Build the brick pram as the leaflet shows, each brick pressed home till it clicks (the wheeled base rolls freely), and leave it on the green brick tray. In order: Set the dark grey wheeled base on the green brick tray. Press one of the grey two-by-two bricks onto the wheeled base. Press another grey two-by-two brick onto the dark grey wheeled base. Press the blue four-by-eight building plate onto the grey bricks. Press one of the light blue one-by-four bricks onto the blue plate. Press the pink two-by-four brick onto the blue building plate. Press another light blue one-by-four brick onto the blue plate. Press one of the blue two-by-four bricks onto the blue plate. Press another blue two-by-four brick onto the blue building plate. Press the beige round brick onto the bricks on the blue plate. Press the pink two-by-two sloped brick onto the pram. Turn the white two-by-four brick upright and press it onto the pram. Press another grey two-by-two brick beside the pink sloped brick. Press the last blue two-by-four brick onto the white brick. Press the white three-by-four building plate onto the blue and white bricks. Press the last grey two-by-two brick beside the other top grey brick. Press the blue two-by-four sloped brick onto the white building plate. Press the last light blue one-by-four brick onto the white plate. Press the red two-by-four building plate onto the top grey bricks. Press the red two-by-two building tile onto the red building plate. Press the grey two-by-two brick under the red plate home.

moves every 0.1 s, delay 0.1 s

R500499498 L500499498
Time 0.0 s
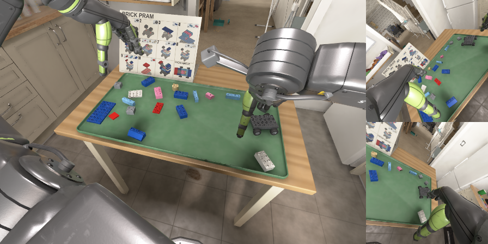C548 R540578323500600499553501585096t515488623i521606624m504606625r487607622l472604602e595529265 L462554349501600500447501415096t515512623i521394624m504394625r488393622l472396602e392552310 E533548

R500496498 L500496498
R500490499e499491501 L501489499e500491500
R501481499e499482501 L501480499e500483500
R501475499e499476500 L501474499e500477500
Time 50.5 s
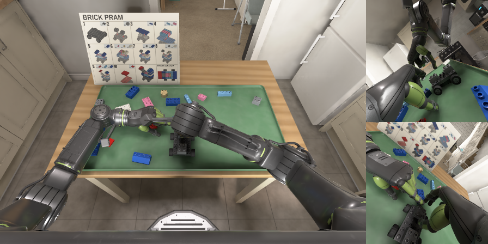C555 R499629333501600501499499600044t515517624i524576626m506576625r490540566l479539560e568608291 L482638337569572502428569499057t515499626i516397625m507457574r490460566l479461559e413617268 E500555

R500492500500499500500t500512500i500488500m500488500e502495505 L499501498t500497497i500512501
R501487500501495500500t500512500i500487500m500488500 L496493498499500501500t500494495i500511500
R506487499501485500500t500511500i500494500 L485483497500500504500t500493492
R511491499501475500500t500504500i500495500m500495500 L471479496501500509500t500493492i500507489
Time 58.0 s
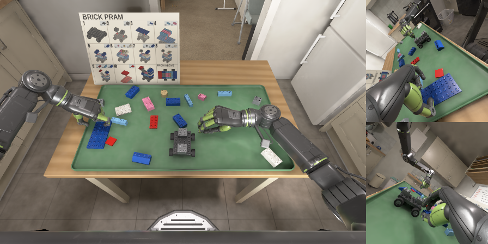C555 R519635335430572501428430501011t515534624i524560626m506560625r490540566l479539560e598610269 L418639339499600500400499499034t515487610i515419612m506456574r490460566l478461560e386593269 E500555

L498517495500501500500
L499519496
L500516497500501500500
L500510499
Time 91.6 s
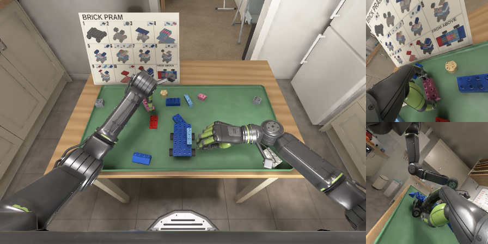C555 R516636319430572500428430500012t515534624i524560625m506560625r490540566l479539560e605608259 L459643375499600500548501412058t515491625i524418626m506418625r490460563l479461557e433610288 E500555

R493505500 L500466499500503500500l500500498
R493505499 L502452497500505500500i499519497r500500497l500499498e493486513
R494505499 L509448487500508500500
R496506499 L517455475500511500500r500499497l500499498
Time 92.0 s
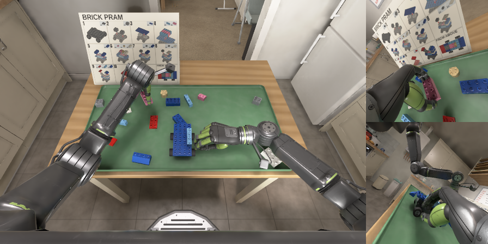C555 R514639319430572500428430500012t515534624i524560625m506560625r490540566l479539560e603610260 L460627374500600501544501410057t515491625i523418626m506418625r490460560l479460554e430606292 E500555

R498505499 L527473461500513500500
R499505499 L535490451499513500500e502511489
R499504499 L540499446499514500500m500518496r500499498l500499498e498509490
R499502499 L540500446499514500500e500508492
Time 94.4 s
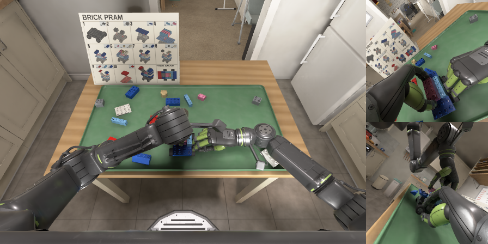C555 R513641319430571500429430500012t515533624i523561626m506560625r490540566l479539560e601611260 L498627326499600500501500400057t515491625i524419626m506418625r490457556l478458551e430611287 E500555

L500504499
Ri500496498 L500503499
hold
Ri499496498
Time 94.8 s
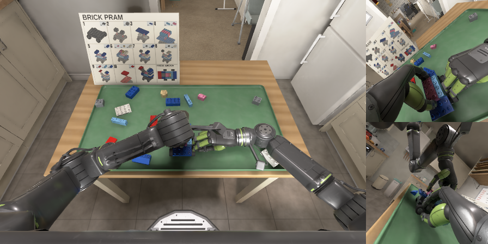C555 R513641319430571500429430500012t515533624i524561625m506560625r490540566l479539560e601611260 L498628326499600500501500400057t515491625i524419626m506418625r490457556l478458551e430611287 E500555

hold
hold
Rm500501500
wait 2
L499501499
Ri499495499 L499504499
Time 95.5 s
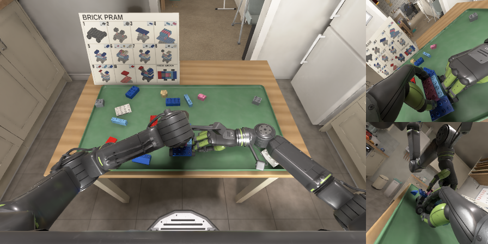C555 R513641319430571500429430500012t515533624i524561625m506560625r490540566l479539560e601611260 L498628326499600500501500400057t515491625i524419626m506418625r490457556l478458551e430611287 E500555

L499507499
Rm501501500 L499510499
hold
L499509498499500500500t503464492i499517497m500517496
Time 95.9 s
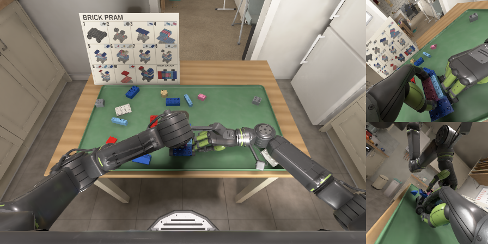C555 R513641320430571500429430500012t515533624i524560625m506560625r490540566l479539560e601611261 L498629327499600501501501400057t514492625i523419625m506419625r490457556l478458551e430612287 E500555

Rm500502501
hold
hold
L499512498t504458490i499520497m499520495
L499514498t504456490i499521497
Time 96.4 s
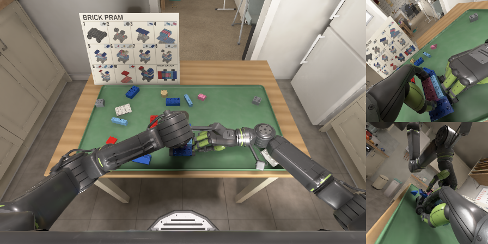C555 R513641319430571500429430500012t515533624i524560625m507560625r490540566l479539560e601611261 L498629327500600501501501400057t514492624i523420625m506419625r490457556l478458551e430612286 E500555

Lt504456489
hold
L499505499i498521496
Rm499502501 L498499499
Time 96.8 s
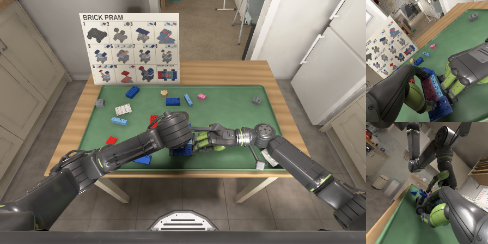C555 R513641319430571500429430500012t515533624i524560625m507560625r490540566l479539560e601611261 L498630327500600500501500400057t514491624i524419625m506419625r490457556l478458551e430612286 E500555

Ri499495499 L499499499
hold
hold
hold
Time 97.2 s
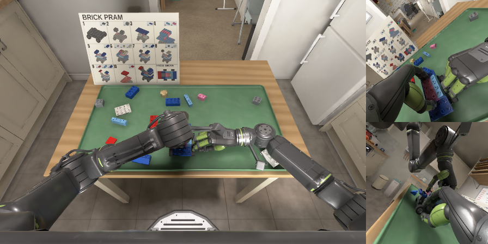C555 R513641319430571500429430500012t515533624i524561626m506561626r490540566l479539560e601611260 L498629326499600500501500400057t514491624i523419625m506419625r490457556l478458551e430612286 E500555

Lt502477498i500511499m500511498
Rm501501500 Lt500501500i500501500m500501500
Lt500502500i500498500m500498500
Lt500504500i500496500m500496500
Lt500509499i500490500m500490500r500501502l500501501
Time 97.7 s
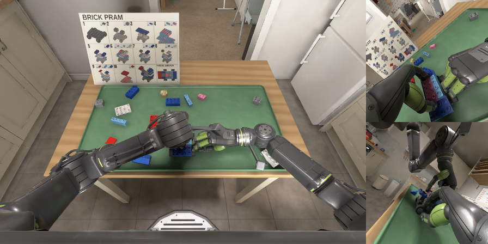C555 R513641319430571500429430500012t515533624i524561626m506561625r490540566l479539560e601611260 L498629326499600500501500400062t514494624i523417625m506417625r490457556l478458551e430612286 E500555

L499499499t501508500i500488500m500488500r501503503l501503503
Ri500494498 Lt501503500i500493500m501493500r500502506l500501504
Li500499500m501499500r500501504l500501503
R500500499 L499496500t500497500l500499504
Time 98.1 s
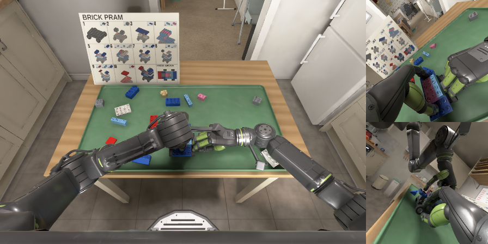C555 R513641319430571500429430500012t515533624i524561626m507561625r490540566l479539560e601611260 L498630326499600500501500400079t515501624i523406625m506406625r490460560l478460554e430612286 E500555

R500498499 L499491499r500500502l501501504
R506492499 L499486499r500500502l501501504
R516484499m500501500 L499483499r500500502e503493509
R523479499i499501500m500499500 L500485499r500500502
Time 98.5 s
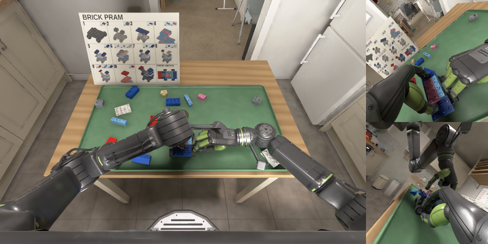C555 R515639319430572500428430500010t515533624i524556624m507561626r490540566l479539560e604609259 L498626326499600500501500400076t515499624i523408625m507408625r490460563l479461559e431610288 E500555

R523479499i500504501e517485497 L500492499r500500502
R516484499i500505501e513488499 Lr500500502
R507491499
L498499499
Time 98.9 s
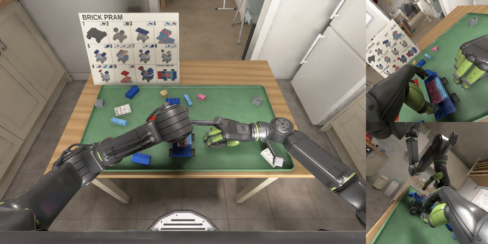C555 R523632319431572500428431500012t515533624i523559625m507560626r490540566l479539560e610604258 L498623326499600500501500400076t515499624i523408625m507408625r490460565l479461559e431609289 E500555

hold
hold
Rt500499500i501502501m500499499
Rt500489502i500513503m499493494
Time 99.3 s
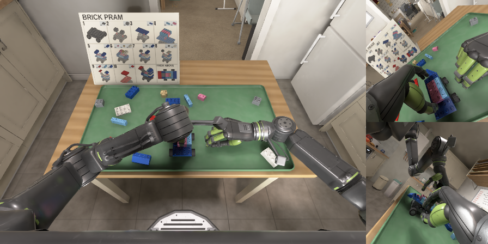C555 R523632319430572500428430500012t515533624i524561625m507560625r490540566l479539560e610604258 L498623326499600500501500400076t515499624i523408625m507408625r490460566l479461559e431609289 E500555

Rt499473503i497529503m498482476
Rt500463500i494537499m499483460
Rt500466496i494532495m500492460
Ri494518496m501500476
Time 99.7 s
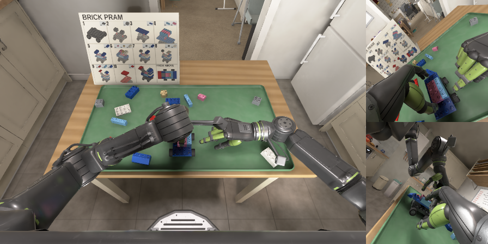C555 R523632319430572500428430500057t515498626i519598626m505541586r490540566l479539560e610604258 L498623326499600500501500400076t515499624i523408625m507408625r490460566l479461559e431609289 E500555

Rm501501491
Rm501501496
hold
hold
R499492500t500511501i499493501 L499493499t500491500i501507500m500507500
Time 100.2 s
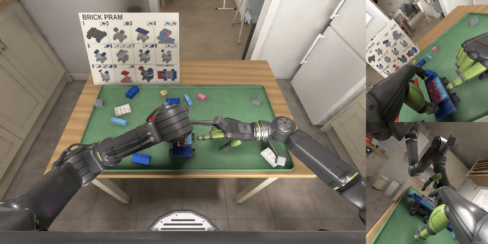C555 R523632319430572500428430500071t515488623i515604624m506544575r490540566l479539560e610604258 L498623326499600500501500400076t515499624i523408625m507408625r490460566l479461559e431609289 E500555

R497486504500500498500i499490501 L497487500500503500500t500486500i501512500m500512500e496489510
R493485518500500491500t500509502i500496501 L491486501501512500500t500486500i500512500m500512500e477482511
R487489533500502483500t501519502i501486502m500500497r500501498l500500498 L484490502502522500500t500488500i500512500m500512500e461483503
R482493543499505477500t500504501i500499500m500500499r500501500l501500500 L478495502503529499500t500490500i500512500m500512500e450487492
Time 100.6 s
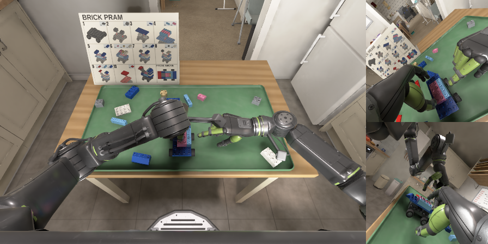C555 R521627325437578500422437500056t515499625i515596626m506544575r490540566l479539560e608600268 L496618327499600501489501401050t515485624i524420625m507420625r490460566l479461559e422604292 E500555

R480495546498509474500t501515500i501486501m500500498r500500499l500500499 L475498502504533498500t500491500i500512500m500512500
R482496545498514474500t500491499i500505498m500500501r500500501l500500501 L475499502506533496500t500491500i500512500m500512500
R484496543497519476500t500502500i500498500r499500500 L476499501509533493500t500491500m500510500
R485497541496524480500t499489499i499508498r500500501 L475501501512531489500t500491500i500506500m500505500
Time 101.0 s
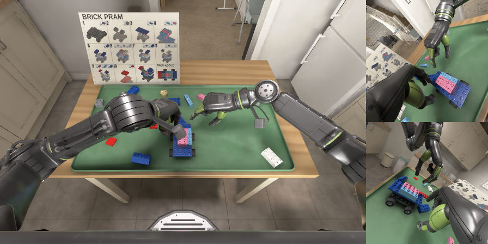C555 R516627344470595504406470515044t516507625i515588627m506544573r490540565l479539559e601590287 L486618328504600508445509417024t515474624i524435626m507435625r490460566l479461559e399597281 E500555

R485497540496528484500m500500501 L475504501515527485500t500498499i499503499m500502499
R487498535496528489500 L480511500515521482500t501486495i498510497m499508496r500500498l500499498e461486451
R489498530496527493500i500502500 L487517499514515480500t500497499i500503499m500503499r500500501l500499500e476494459
R492499526497524495500 L493518499512510482500t501485496i499507498m499507498r500500498l500500499e485494474
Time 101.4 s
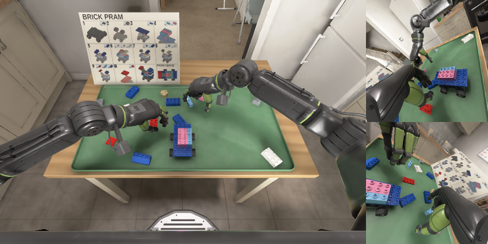C555 R511626361493600504415492552054t515500625i514594625m506544574r490540566l479539559e590585299 L478621329531593522424538447006t516463622i523443624m506442623r490460565l478461559e382591262 E500555

R494500519498518497500 L496515500509505486500t503478491i499510496m499510496r500500497l501500497e492495487
R496500515499514499500 L499510500507503490500t500505502i500497501m500498501r500500501l500500501e498501491
R497500513499513499500 L500510499505502491500t499512504i501494502m501493503r500500502e502509490
R497499513499513499500 L501509499505501492500r500500502l500500502
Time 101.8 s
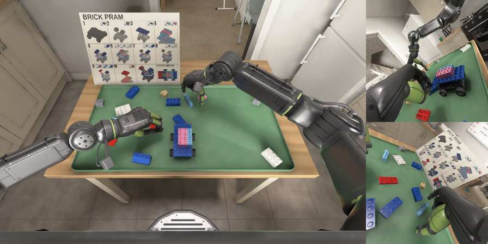C555 R508627370498600502432497573055t515499625i515594626m506544574r490540566l479539559e583585303 L477627329549582530430558459000t516457621i523444624m505445623r490460564l479461558e380592257 E500555

R495501515499514499500 L500509500505501492500t499506502r500500501
R493505521499519499500 L500510499505501492500e519534476
R494510522499521499500 L499509499504500494500e517526480
R496513513500515500500 L500505499503500497500e510514489
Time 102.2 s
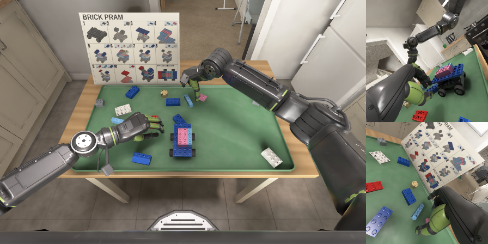C555 R505628378500600500452500588055t515499624i515594626m506544574r490540566l479539559e573584307 L477632330559573534437568463012t515467624i524440625m506440625r490460566l478461559e387604247 E500555

R499512503501508500500 Le504505497
R501507499
R502501499
hold
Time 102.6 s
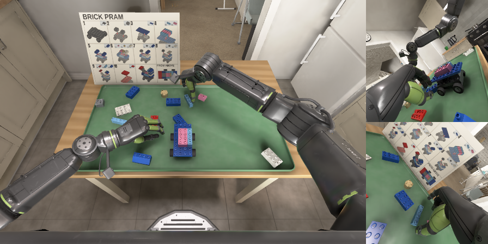C555 R505632380500600500462500592055t515499624i515594626m506544574r490540566l479539559e571586306 L477633329560572535438570464012t515467624i524440625m506440625r490460566l478461559e388605246 E500555

hold
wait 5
R502499499 L502499499
hold
hold
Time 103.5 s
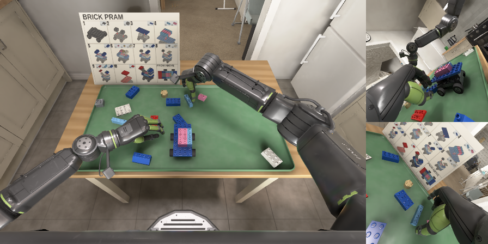C555 R505632380500600500461500592055t515499624i515594626m506544574r490540566l479539559e572586306 L477633329560572535438570464012t515467624i524440625m506440625r490460566l478461559e388605247 E500555

R501498498
hold
R501499499
R501504499
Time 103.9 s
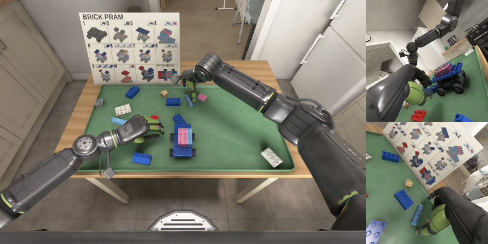C555 R505632380500600500461500592055t515499624i515594626m506544574r490540566l479539559e572586306 L477632329560572536438570464012t515467624i524440625m506440625r490460566l478461559e388605247 E500555

R501511498
R501518498
R502522498
R501518498
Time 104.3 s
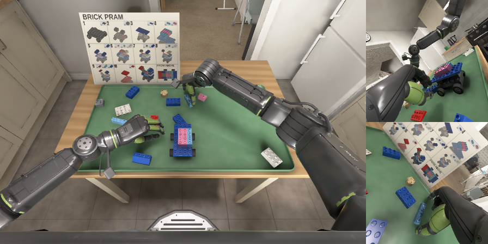C555 R505640380500600500461500592055t515499624i515594626m506544574r490540566l479539559e571589305 L477633329560572535438570464012t515467624i524440625m506440625r490460566l478461559e388605247 E500555

R501512499
R501505499
hold
hold
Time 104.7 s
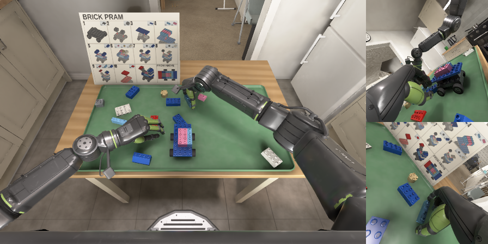C555 R505643380500600500461500592052t514501625i515593626m506544574r490540566l479539559e570591304 L477633329560572535438570464012t515467624i524440625m506440625r490460566l478461559e388605247 E500555

Rt500502500i500499500
Rt500504500i500496500
hold
Rt500504500i500496500
Rt500504500i500496500
Rt500504500i500496500
Rt500504500i500496500
Rt500504500i500496500
Rt500504500i500496500
Ri500496500
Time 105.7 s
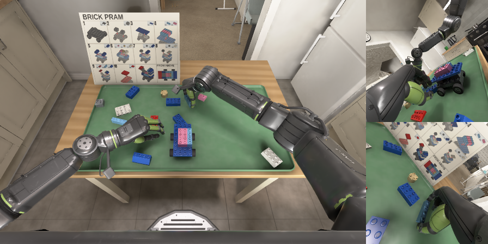C555 R505643380500600500461500592040t515509624i515584626m506544574r490540566l479539559e570591304 L477633329560572535438570464012t515467624i524440625m506440625r490460566l478461559e388605247 E500555

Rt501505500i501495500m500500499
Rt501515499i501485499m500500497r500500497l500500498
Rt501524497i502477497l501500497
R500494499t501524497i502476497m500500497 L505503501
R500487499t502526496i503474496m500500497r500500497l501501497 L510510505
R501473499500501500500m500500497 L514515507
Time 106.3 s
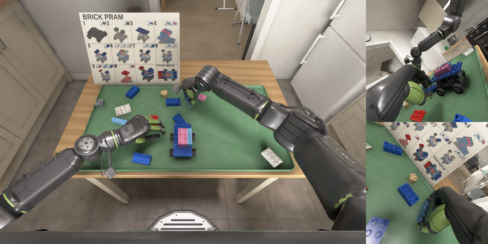C555 R505641380500600500461500592038t515510624i515583626m506544570r491540563l479540556e571590304 L479635331560572536438570464012t515467624i524440625m506440625r490460566l478461559e390607248 E500555

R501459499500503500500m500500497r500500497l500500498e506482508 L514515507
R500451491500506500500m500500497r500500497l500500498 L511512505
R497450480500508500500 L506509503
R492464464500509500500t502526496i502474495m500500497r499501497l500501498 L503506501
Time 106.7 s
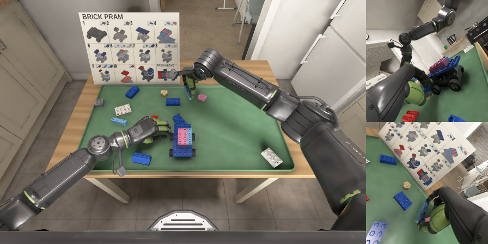C555 R505622376500600501469500595008t516530622i517562623m506544567r491540559l479540554e574583307 L483641333560572535438570464012t515467624i524440625m506440625r490460566l478461559e395612249 E500555

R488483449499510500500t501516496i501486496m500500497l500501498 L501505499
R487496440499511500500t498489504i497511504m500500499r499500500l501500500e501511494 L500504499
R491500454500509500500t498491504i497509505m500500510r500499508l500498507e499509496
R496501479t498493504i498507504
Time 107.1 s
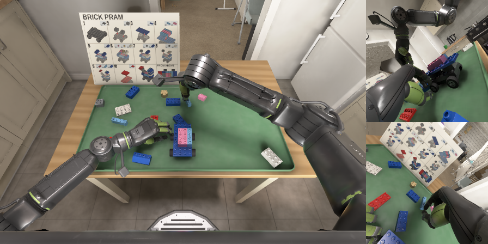C555 R500618355500600501483499598008t515530624i516564625m507543567r490540560l479540554e575586305 L483642334560572535438570464012t515467624i524439625m506440625r490460566l478461559e397613249 E500555

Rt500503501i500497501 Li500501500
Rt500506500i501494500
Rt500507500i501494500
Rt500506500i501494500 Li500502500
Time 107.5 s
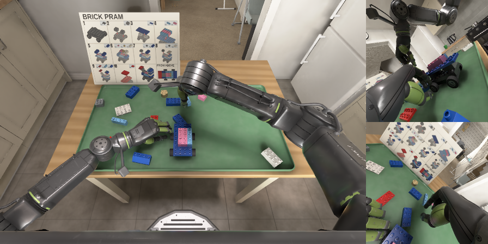C555 R500618354500600500483500599002t515535625i516559626m507544575r490540565l478539559e575587305 L483642334560572535438570464013t515467624i524439625m506440625r490460566l478461559e397613249 E500555

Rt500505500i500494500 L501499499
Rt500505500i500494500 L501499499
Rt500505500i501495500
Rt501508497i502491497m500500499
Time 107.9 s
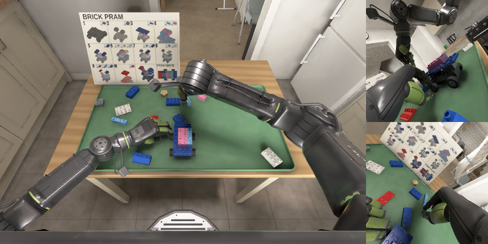C555 R500618354500600500483500599000t515540625i516553626m507544575r490540565l478539559e575587305 L483642334560572535438570464012t515467624i524439626m506440625r490460566l478461559e397613249 E500555

Rt501517493i503481492m500500497r500501498l501501498
Rt501514494i502486494r500500498l501500498
Rt500495500i499509502m500500499r500500499l501500499 Li499502499
Rt500469501i498535503m500500502r500500502l500500501
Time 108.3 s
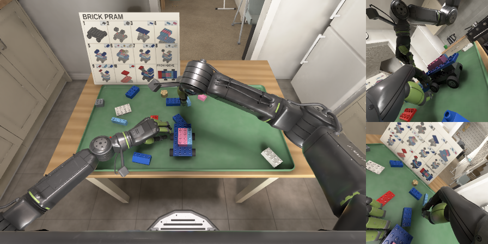C555 R500618354500600500483500599000t515540624i518551625m507544572r490540564l479539558e575587305 L483642334560572535438570464012t515467624i524439626m506440625r490460566l478461559e397613249 E500555

Rt500458500i498543500r500500502l500500502
Ri498535498 Li500502500
Rt500483498
hold
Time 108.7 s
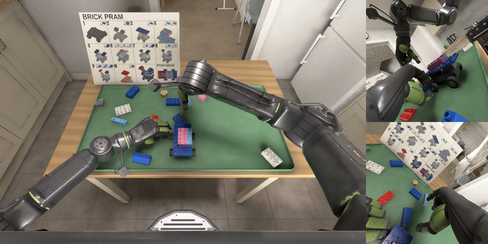C555 R500618354500600500483500599053t515500624i515593626m507544574r490540566l479539559e575587305 L483642334560572535438570464012t515467624i524440626m506440625r490460566l478461559e397613249 E500555

Rt500499500
hold
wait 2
Li500502499
hold
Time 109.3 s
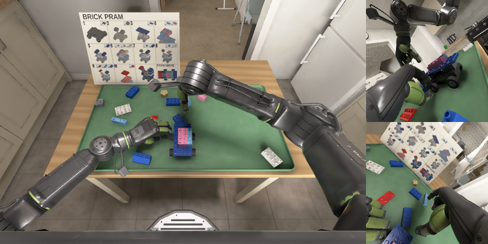C555 R500618354500600500483500599055t515499624i515595625m507544574r490540566l479539559e575587305 L483642334560572535438570464012t515467624i524440626m506440625r490460566l478461559e397613249 E500555

hold
hold
hold
R501493499 L500497499
R502488502 L499494498
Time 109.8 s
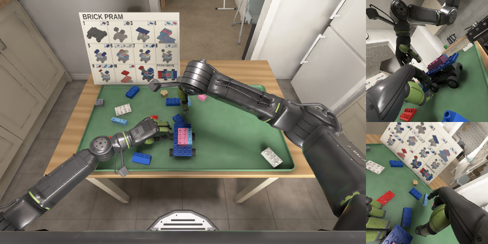C555 R500618354500600500483500599055t515499624i515595625m507544574r490540566l479539559e575586305 L483642334560572535438570464012t515467624i524440625m506440625r490460566l478461559e396613249 E500555

R503486515500499500500 L497492497
R505489530500497500500 L495491496i500499500
R507493543500494500500 L497492496
R508500550500493500500 L500494498500499500500
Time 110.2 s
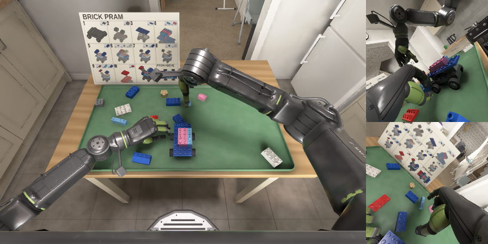C555 R501613363501600500480500598055t515499624i515595625m507544574r490540566l479539559e573582308 L482639333560572535438570464011t515467624i524441625m506440625r490460566l478461559e394611249 E500555

R508513545501492501500
R507527534501492501500
R505536519501494500500
R502537506501495500500e497511496
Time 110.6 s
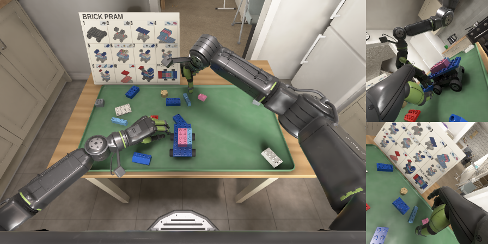C555 R504621381500600500469500595055t515499624i515595625m507544574r490540566l479539559e569583308 L482638332559572536438569464012t515467624i524440625m506440625r490460566l478461559e393610248 E500555

R501530499
R502518499
R501508498
R500502498500499500500
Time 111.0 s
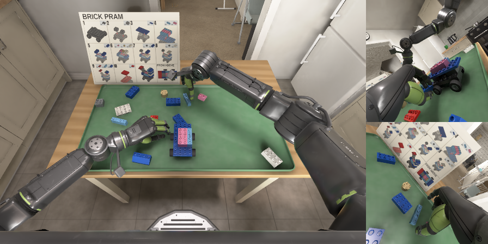C555 R504632382500600500466500594055t515499624i515595625m507544574r490540566l479539559e569586307 L482638332560572536438570464012t515467624i524440625m506440625r490460566l478461559e393610249 E500555

hold
hold
hold
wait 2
R501506499
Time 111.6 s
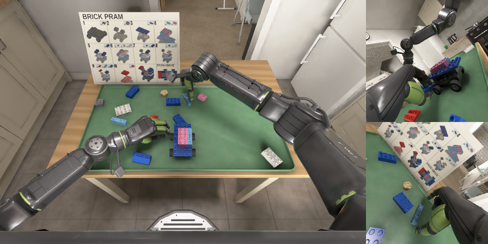C555 R503632381500600500465500594055t515499624i515595625m507544574r490540566l479539559e569586307 L482638332560572536438570464012t515467624i524440625m506440625r490460566l478461559e393610249 E500555

R501514499
R501520499
R501520499
R501516499
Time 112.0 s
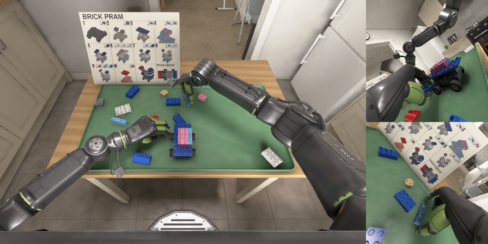C555 R504640382500600500465500594055t515499624i515595625m507544574r490540566l479539559e568589306 L482638332560572536438570464012t515467624i524440625m506440625r490460566l478461559e393610249 E500555

R501509499
R501504498
hold
hold
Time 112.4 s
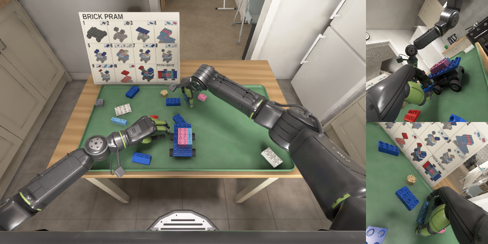C555 R504643381500600500465500594055t515499624i515595625m507544574r490540566l479539559e567590305 L482638332560572536438570464012t515467624i524440625m506440625r490460566l478461559e393610249 E500555

hold
Rt501505500i500494500
hold
Ri500494500
Rt500504500i500494500
Rt500505500i500494500
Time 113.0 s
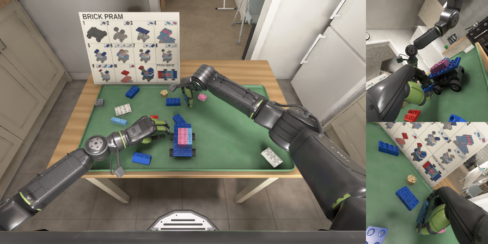C555 R504643381500600500465500594047t515504624i515588625m507544574r490540566l479539559e567590305 L482638332560572536438570464012t515467624i524440625m506440625r490460566l478461559e393610249 E500555

Ri500494500
Rt500504500i500495500
hold
Rt500513499i501487499m500500498r500500498l500500498
Rt501523498i502478497m500500497r500500497
R500495499t501525497i502476496m500500497l501500497 L502500500
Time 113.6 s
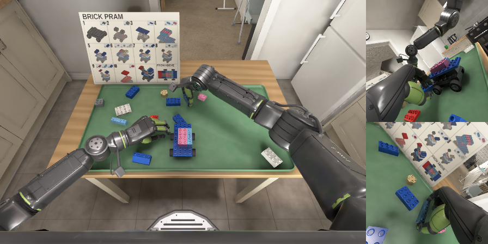C555 R504643381500600500465500594040t515508624i515582625m507544573r490540565l479539559e567590305 L482638332560572536438570464012t515467624i524440625m506440625r490460566l478461559e393610249 E500555

R500488499t501526496i502474495m500500497r500500497 L504503501
R501475499500501500500m500500497r500500497l501501497 L506505502
R502461499500502500500m500500497 L505505501
R500452493500504500500m500500497r500500497l500500498 L504505500
